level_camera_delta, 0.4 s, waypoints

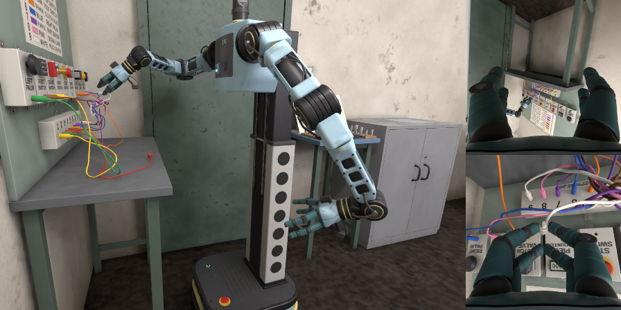R -567 9 1197, -76 64 -11, 14 0 -99, 8, tips 18 -11 130, 19 13 131, -19 5 127, -19 -5 128. L 201 378 753, -84 39 38, -36 12 -92, 112, tips 19 66 131, 19 -66 131, -19 -66 131, -19 66 131. Base. Camera 1101, 1 24 97, 100 -2 0

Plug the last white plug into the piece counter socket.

R463511468500479500492t500523488i500462473m500473481r500528480 L500500500500500500500t500500500r500500500 B500500500
